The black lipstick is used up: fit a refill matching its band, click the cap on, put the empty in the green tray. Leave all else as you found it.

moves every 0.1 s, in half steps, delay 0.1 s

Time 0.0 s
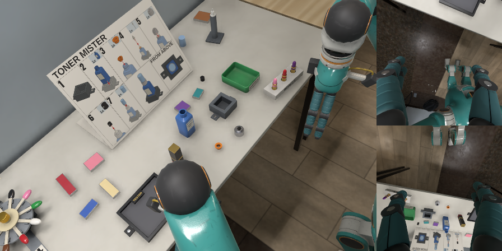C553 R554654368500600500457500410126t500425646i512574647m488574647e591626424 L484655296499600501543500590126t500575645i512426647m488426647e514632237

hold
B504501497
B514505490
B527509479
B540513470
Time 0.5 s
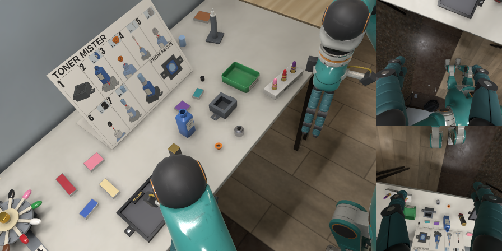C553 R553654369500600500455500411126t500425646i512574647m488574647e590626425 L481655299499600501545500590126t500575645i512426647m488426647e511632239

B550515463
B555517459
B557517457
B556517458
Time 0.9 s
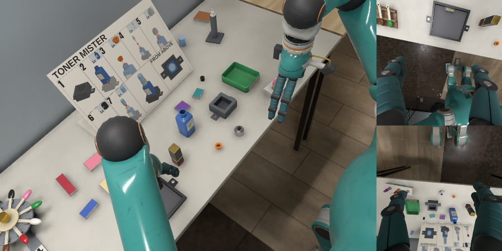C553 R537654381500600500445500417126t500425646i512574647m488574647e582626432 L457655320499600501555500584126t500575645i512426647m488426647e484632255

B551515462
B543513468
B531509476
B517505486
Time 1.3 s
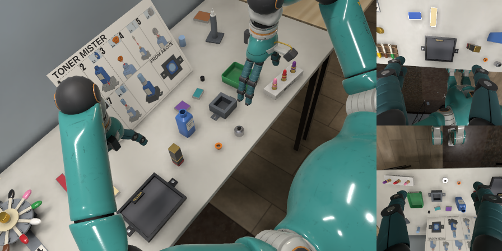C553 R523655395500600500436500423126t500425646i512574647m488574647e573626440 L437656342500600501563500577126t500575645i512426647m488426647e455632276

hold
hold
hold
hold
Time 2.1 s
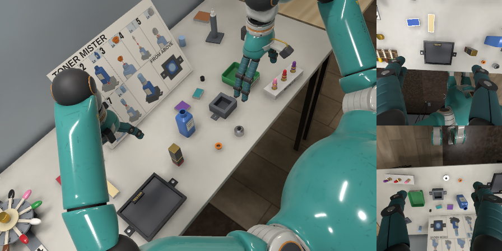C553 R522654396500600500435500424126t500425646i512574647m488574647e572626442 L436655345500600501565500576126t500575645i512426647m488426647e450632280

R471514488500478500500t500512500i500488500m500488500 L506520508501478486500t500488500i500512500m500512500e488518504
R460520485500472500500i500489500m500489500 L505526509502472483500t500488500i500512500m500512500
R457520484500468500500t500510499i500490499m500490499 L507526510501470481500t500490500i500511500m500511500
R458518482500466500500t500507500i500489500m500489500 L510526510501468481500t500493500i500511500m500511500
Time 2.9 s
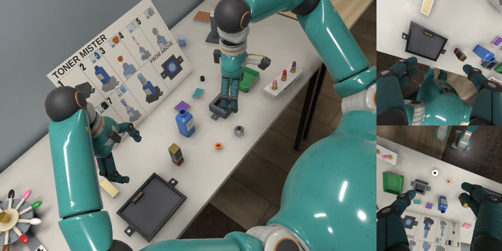C553 R506662390501600500471500404088t500444646i512549647m488549647e557631438 L440665349523597507527486595089t500556646i512451647m488451647e447638280

R458520482499466503500t500508500i500497500m500497500e464514483 L510526510501468481500t500492500i500504500m500504500e490526485
R458520482498466501500t500501500e464516483 L509528509501468481500i500500499m500500499
R457520484500468500500t500513500i500486499m500486499 L509528509501470481500t500494500i500508500m500508500
R457520482500468500500t500502500i500498500m500498500 L509526509502470483500t500500499i500501500m500501500
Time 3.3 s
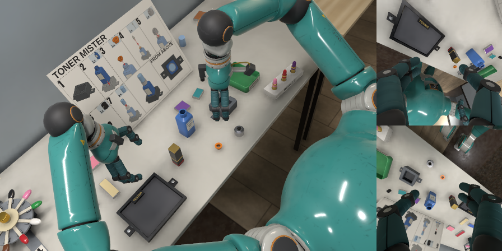C553 R497666387500600500496500400078t500450646i512546647m488546647e549633435 L442671351534593515501483599076t500548646i512455647m488455647e445643277

R458518482500468500500i500499500m500499500 L509526509504468482500t500497499
R457520484501468502500t500498499i500505500m500505500 L512528509503468480500t500490499i500507499m500507499
R457520484501468502500 L509528509501470481500t500478497i500516498m500516498
R457520484500468500500 L510526510501470481500t500501500i500499500m500499500
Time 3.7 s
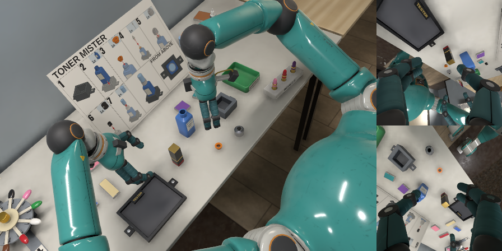C553 R488670383500600500521500402072t500454646i512543647m488543647e540637430 L445677354542587526476483596064t500541645i512460646m488460646e445647272

R457520482500468500500 L512528509503468480500t500507501
R458520482498468501500 L511528508503468480500
R458518482498468501500e474510473 L511526508501470481500i500495500m500495500
R457520484501468502500 L510528510501470481500
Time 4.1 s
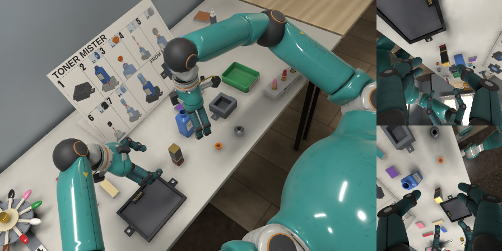C553 R478675379501600500544499410073t500454645i512544646m488544646e533641424 L447683356547580538452487587069t500544646i512458647m488458647e445650266

R457520484501466502500 L512528509501468481500
R458520482500466500500 L512530509501468481500
R458520482500468500500 L513534511504470482500
R459528483501470502500 L517544516503474485500
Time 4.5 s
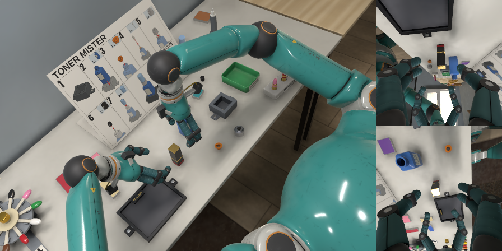C553 R469679376501600500565499424073t500454645i512544646m488544646e527644417 L450689359547573550432495573071t500544646i512457646m488457646e447653260

R463536486501472502500 L520548521502478487500
R476538493500482500500 L519546522501486493500
R489536497498492501500 L516540517
R497522499 L510522510
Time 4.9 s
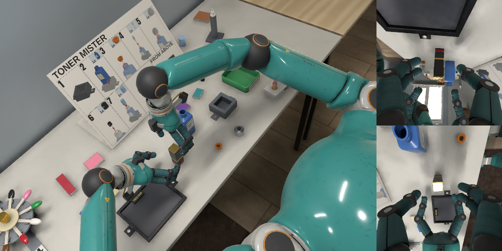C553 R462686373501600500577500436073t500454645i512544646m488544646e522649411 L454699363546568557422500563071t500544646i512457646m488457646e447656258

L502508504
L500500500
hold
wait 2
R499506503491500509500t500505500i500495500m500495500e511506528 L504506507499502498500t500495500i500505500m500505500
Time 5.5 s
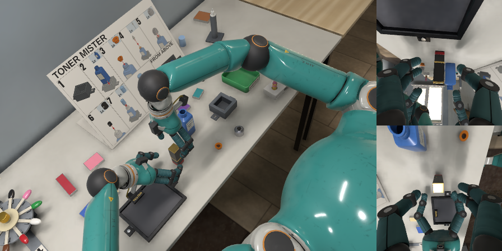C553 R462688373500600500577500437073t500454645i512544646m488544646e522650412 L455701364546568557422499563071t500544646i512457646m488457646e446657258

R501514506480502518500 L508514514499504498500e493494517
R506518511473504521500t500505500i500495500m500495500 L510520519500504500500i500505500m500505500
R505518509471504522500t500505500i500495500m500495500 L512520518t500495500i500505500m500505500
R503520505469502523500t500505500i500495500m500495500e540540574 L511518512500502500500t500495500i500505500m500505500
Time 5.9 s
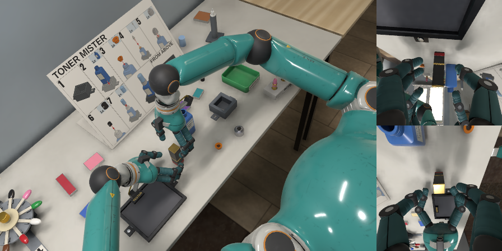C553 R462691374489599488576501435064t500459645i512540646m488540646e526654423 L456703367547568556424500565062t500540646i512461647m488461647e445656261

R503522505470502525500t500505500i500495500m500495500e544546569 L510514510t500495500i500505500m500505500
R503524505470500525500t500505500i500495500m500495500 L508514511t500495500i500505500m500505500
R503524505471500522500t500505500i500495500m500495500 L508514511t500495500i500505500m500505500
R502522504473500521500t500504500i500495500m500495500 L509512509t500494500i500505500m500505500
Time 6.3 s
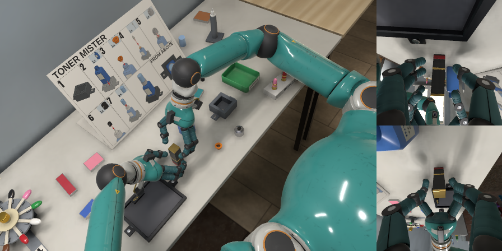C553 R463696375471590467576501434054t500464645i512535646m488535646e535665438 L458707369548568555424500565052t500535646i512466647m488466647e444656264

R501518502476500519500t500504500i500495500m500495500 L508510507t500494500i500505500m500505500
R501512502486500512500t500504500i500495500m500495500 L505506504t500494500i500505500m500505500
Rt500504500i500495500m500495500 Lt500494500i500505500m500505500
R499500498t500504500i500495500m500495500 Lt500494500i500505500m500505500
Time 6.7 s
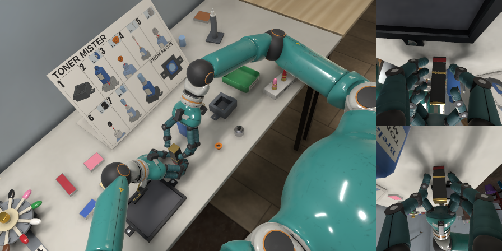C553 R463699375459579454575500434043t500469645i512530647m488530647e542675446 L460709371548568555424500565039t500528646i512472647m488472647e443656266

Rt500504500i500495500m500495500 Lt500494500i500505500m500505500
Rt500504500i500495500m500495500 Lt500494500i500505500m500505500
Rt500504500i500495500m500495500 Lt500494500i500505500m500505500
Rt500504500i500495500m500495500 Lt500494500i500505500m500505500
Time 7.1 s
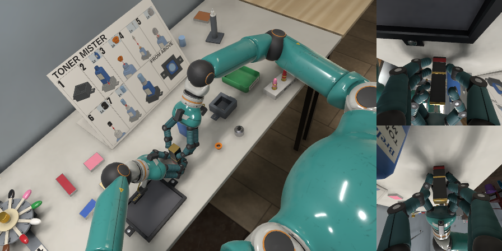C553 R463699375459579454575500434033t500474645i512524647m488524647e542675446 L460709371548568555424500565027t500521646i512478647m488478647e443656266

Rt500504500i500495500m500495500 Lt500499500i500505500m500505500
Rt500504500i500495500m500495500 Lt500492496i500505498m500505498
Rt500504500i500501500m500495500 Lt500478489i500515494m500515494
Rt500499500i500499500m500499500 Lt500466480i500524489m500523489
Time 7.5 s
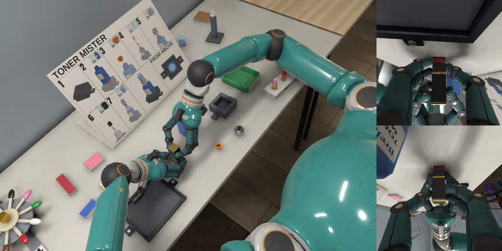C553 R463699375459579454575500434024t500478645i512519647m488519647e542675446 L460709371548568555424500565022t500519646i512480647m488481647e443656266

Rt500512495i500489496m500490496 Lt500464479i500527488m500526488
Rt500525488i500478491m500479491 L500500500
Rt500534481i500472487m500472486 Lt500466480
R501492502t500532482m500473487 L500502500
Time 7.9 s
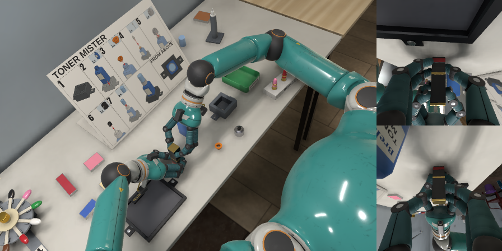C553 R463699375460579454576500434020t500481644i512518646m488518646e542675446 L460709371548568555424500565019t500517645i512481646m488482646e443656266

R501486502m500472487
R498480501i500473487 L499504498
R500476500
R500468500
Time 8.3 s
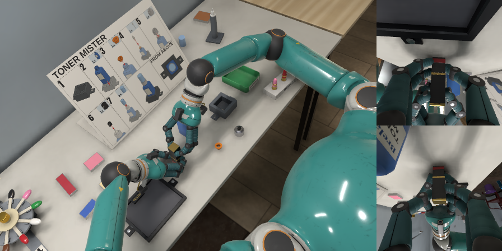C553 R463698375460579454576500434018t500482644i512517646m488517646e541675446 L460708371548568556424500565019t500517645i512481646m488481646e443656266

R501474502
R500474500
R502474499
R500484500
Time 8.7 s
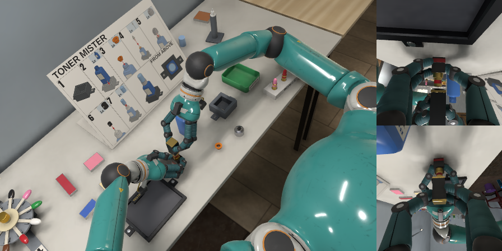C553 R463691375459579454575500434018t500482644i512517646m488517646e541671445 L460709371548568555424500565019t500516645i512481646m488481646e443656266

hold
R500500500
Re504494503
hold
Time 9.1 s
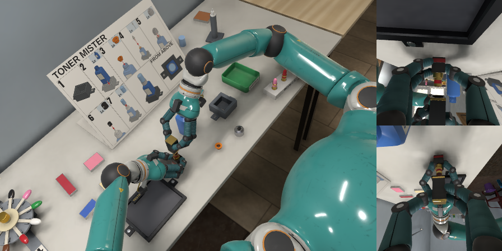C553 R463689375459579454575500434018t500482644i512517646m488517646e541670444 L460709371548568555424500565019t500516645i512481646m488481646e443656266

hold
R518500495
R540500490
R559500484
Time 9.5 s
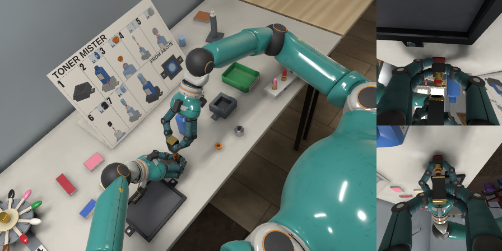C553 R464689374459579454575500434018t500482644i512517646m488517646e541669445 L460709371548568556424500565019t500516645i512481646m488481646e443657266

R570500478
R575500478e531492520
R573504479e530492518
R562520480e527498517
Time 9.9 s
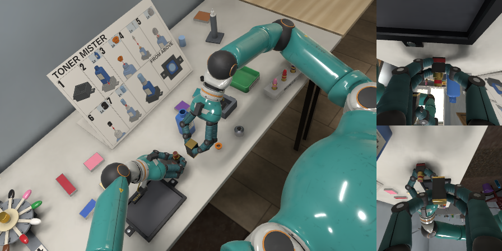C553 R479689370459579454575501434018t500482644i512517646m488517646e548669450 L460709371548568556424500565019t500516645i512481646m488481646e443657266

R547538486e521510514
R526550493
R508556498
R500554500
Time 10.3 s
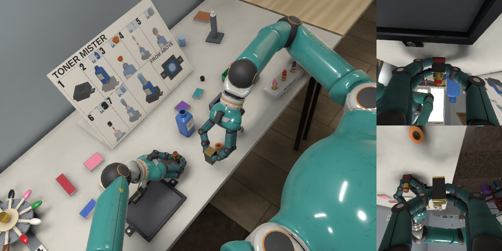C553 R489696367459579454575500434018t500482644i512517646m488517646e553671453 L460709371548568556424500565019t500516645i512481646m488481646e443657266

R498544501
R500530500
R500520500
hold
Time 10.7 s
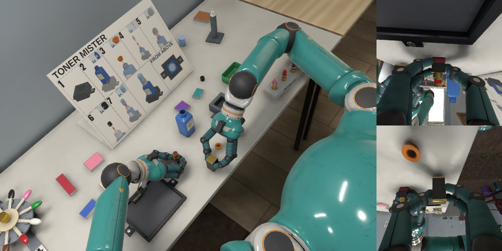C553 R489706366459579454575500434018t500482644i512517646m488517646e553677454 L460709371548568556424500565019t500516645i512481646m488481646e443657266

hold
hold
Rt500516493i500485494m500485494
Rt500499500i500499500m500499500
R498498501t500499500i500501500m500501500
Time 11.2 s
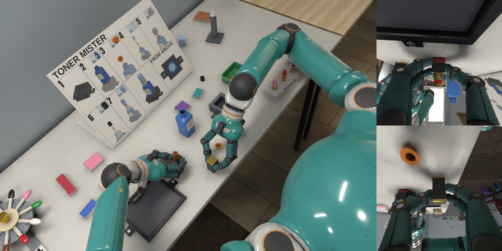C553 R489707366460579454575500434019t500481644i512518646m488517646e553677454 L460709371548568556424500565019t500516645i512481646m488481646e443657266

Rt500498500i500503500m500503500
Rt500498500i500504500m500504500
R500498500502500499500t500495500i500506500m500507500
R499484498510500493500t500494501 Lt500467481i500527487
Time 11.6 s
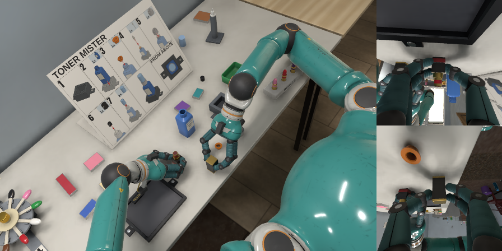C553 R489707367460579454575500434026t500478644i512521646m488521647e553677454 L460709371548568556424500565019t500516645i512481646m488481646e443657266

R498468496518500483500t500496501i500504500m500504500
R498458496524500478500
R495456498526500477500
R482458501527500479500
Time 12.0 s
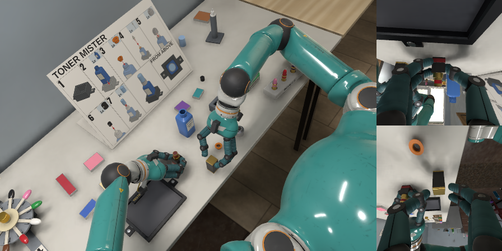C553 R489700367470589466575500434035t500473645i512526646m488526647e546668448 L460709371548568555424500565019t500517645i512481646m488481646e443657266

R468466504527500479500
R442482511524500478500
R416494518524500478500e443466424
R405500522525500480500
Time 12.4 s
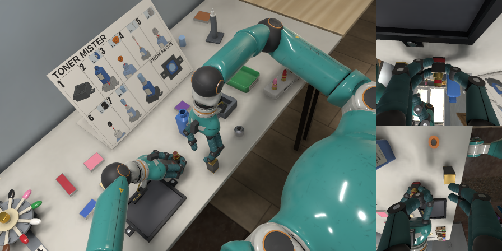C553 R479694369486598483575499434035t500473645i512526646m488526647e535657436 L460709371548568555424500565019t500517645i512481646m488481646e443657266

R407502521525500482500
R430510517518500488500
R456516510512500493500
R480512506507500496500
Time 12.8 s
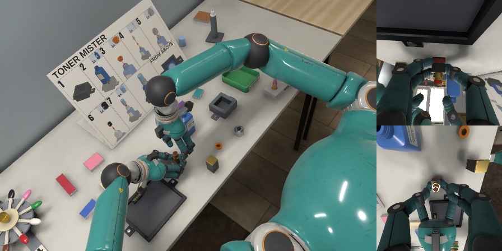C553 R463695373499600498576499434035t500473645i512526646m488526647e523653417 L460709371548568556424500565019t500517645i512481646m488481646e443656266

hold
R498500501
hold
R498502501t500504500i500496500m500496500
R496514500i500495500m500495500
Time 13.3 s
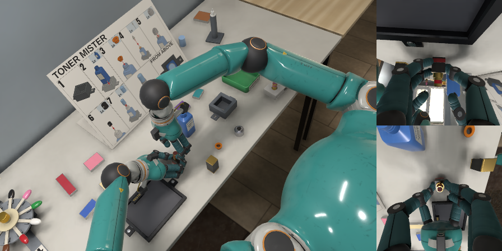C553 R461696374501600500576500435035t500473645i512526646m488526647e521653414 L460709371548568556424500565019t500517645i512481646m488481646e443657266

R496524500t500504500m500495500
R496528500t500504500i500495500m500495500
R498524501t500504500i500495500m500495500
R500514500t500504500m500495500
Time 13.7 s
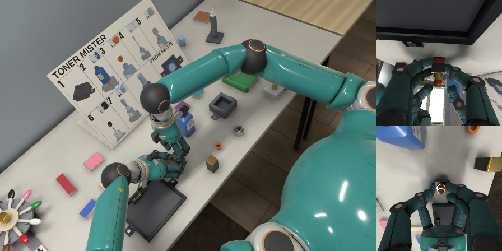C553 R461700374500600500576500434026t500478645i512521646m488521647e521656414 L460709371548568556424500565019t500517645i512481646m488481646e443657266

R500504500t500504500i500495500m500495500
Rt500504500i500495500m500495500
Rt500504500i500495500m500495500
Rt500504500i500495500m500495500
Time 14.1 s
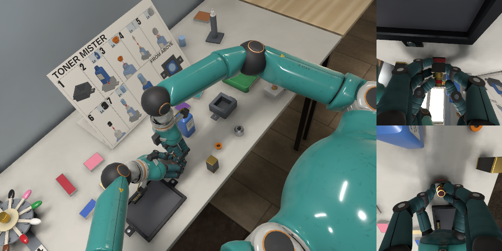C553 R461702374500600500576500435015t500483645i512515646m488515647e520657415 L460709371548568556424500565019t500517645i512481646m488481646e443657266

Rt500504500i500495500m500495500
Rt500504500i500499500m500495500
Rt500504501i500501500m500500499
Rt500501500i500498499m500498499
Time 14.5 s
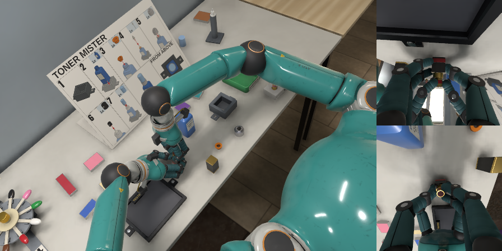C553 R461702374500600500576500435007t500487645i512512647m488511647e520657415 L460709371548568556424500565019t500517645i512481646m488481646e443657266

Rt500503498i500494498m500495498
R500488500t500506496i500491497m500492497
R500476500
R500470500m500494498
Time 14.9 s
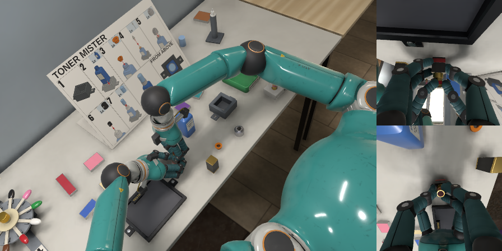C553 R461701374500600500576500435005t500488645i512511647m488510646e521657415 L460709371548568556424500565019t500517645i512481646m488481646e443657266

R500470500i500494498m500495499
R500470500t500505498i500495498m500497499e505478493
R500472500
R500484500 Lt500468482i500528487m500527487
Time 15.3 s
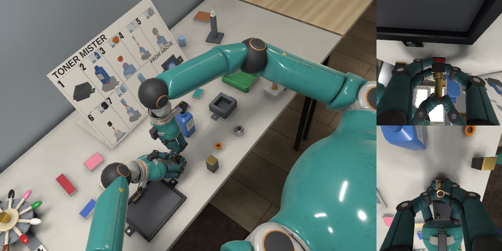C553 R461694374500600500576500435004t500488645i512510646m488509646e521653413 L460709371548568555424500565019t500517645i512481646m488481646e443657266

R500496500
hold
hold
R517500507
R536500512
